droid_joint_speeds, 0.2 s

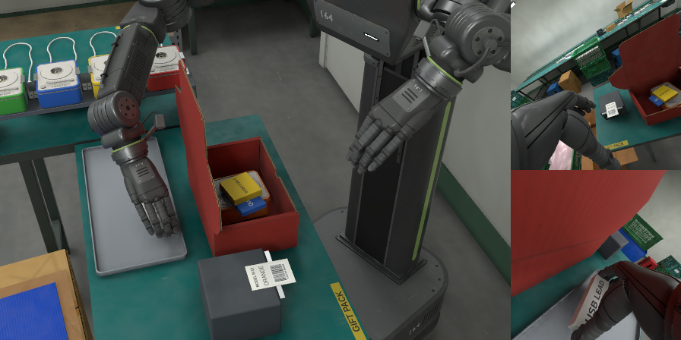R joints 75 20 -93 60 115 -50 -54, 587 -21 35, -5 4 -100, 18 98 3, 81, tips 13 -11 102, 18 89 104, 3 87 106, -11 82 102, -23 81 89. L joints 133 94 -112 133 91 -71 34, 398 301 283, -3 -18 -98, -98 17 0, 81, tips 13 10 103, 18 -89 104, 3 -90 105, -11 -90 102, -24 -88 86. Torso joints 706. Base. Camera 1009 725 852, -50 -57 -65, -75 66 -1

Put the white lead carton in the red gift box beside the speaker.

[0.01, 0.00, 0.01, -0.01, 0.00, -0.02, 0.00, 0.10, 0.000, 0.000, 0.000, 0.000, 0.000, 0.000, 0.000, 0.000, 0.000, 0.000, 0.000, 0.000, 0.000, 0.000, 0.000, 0.00, 0.00, 0.00, 0.00, 0.00, 0.00, 0.00, 0.00, 0.000, 0.000, 0.000, 0.000, 0.000, 0.000, 0.000, 0.000, 0.000, 0.000, 0.000, 0.000, 0.000, 0.000, 0.000, 0.000, 0.000, 0.000, 0.00]
